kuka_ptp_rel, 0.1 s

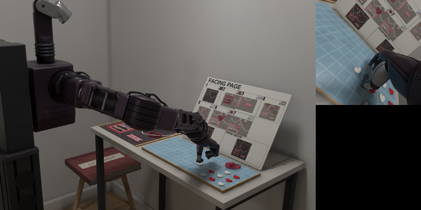R joints 79 92 -100 106 68 -34 26, 430 -425 31, 2 0 -100, 100 0 2, 16, tips 14 20 90, 14 59 92, 5 37 62, -8 34 55, -18 33 50. Torso joints 597. Base. Camera -481 -1122 564, 67 69 -27, 72 -69 1

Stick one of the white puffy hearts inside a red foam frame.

PTP_REL {A1 -0.29, A2 -0.18, A3 -0.29, A4 0.45, A5 -1.27, A6 0.27, A7 1.39}
